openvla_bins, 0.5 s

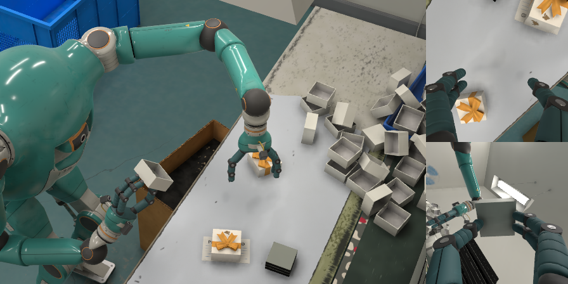R -170 108 1559, 61 -76 -23, -55 -20 -81, 50, tips 0 -32 145, 12 34 147, -12 34 146. L 113 89 1705, 1 81 59, -98 13 -16, 108, tips 0 63 145, 12 -62 147, -12 -62 147. Camera 2157, 4 -68 -73

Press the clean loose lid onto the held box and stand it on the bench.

128 128 128 128 128 128 71 128 128 128 128 128 128 128 128 128 159 75 189 129 102 101 220 128 128 128 128 128 128 128 128 128
